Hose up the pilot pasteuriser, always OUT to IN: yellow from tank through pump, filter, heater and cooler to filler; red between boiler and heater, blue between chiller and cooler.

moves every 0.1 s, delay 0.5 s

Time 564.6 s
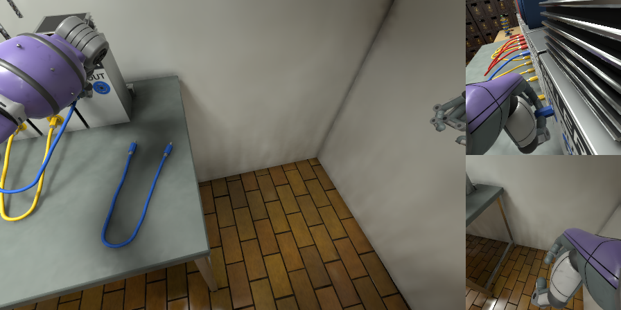C552 R602576319459587474482520596015t517525607i517568608m506543574r490540566e628529235 L397594370489593536596500528001t514463604i518438609m507455562r490456556e412552287 E500552

hold
L501498505e496496499
L498499499
L498500496
L498500495
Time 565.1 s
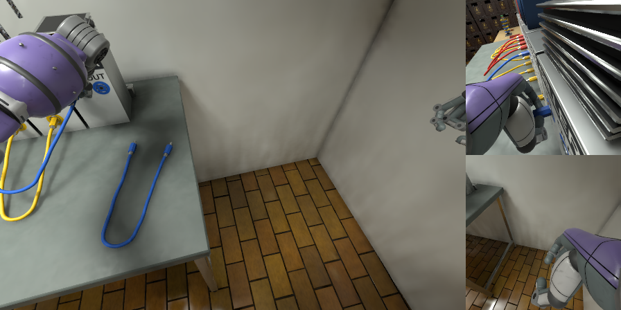C552 R602576319459587474482520596015t517525607i517568608m506543574r490540566e628529235 L397594371489592537596500528000t512461604i517437609m507455562r490456556e412552287 E500552

hold
Lt506478484
hold
hold
L500499499500500500500t503487493i503517491
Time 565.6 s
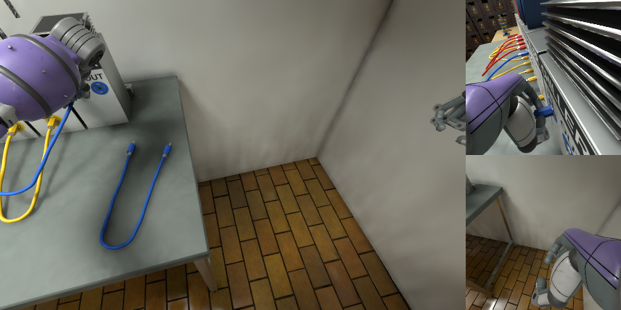C552 R602576318459587474482520596015t517525607i517568608m506543574r490540566e628529234 L396593368490592538596500526001t515463605i518438609m507455562r490456556e408552283 E500552

L501500500t500499500i500500501
L501500500t500500499i500498500
L501500500t500501500
Lt500502501i500499499
L500499500t500503501i500498499
L501494497t501509501i500493498m500501504r500502504
L502488493t501508501i499494498m500502507r500503506
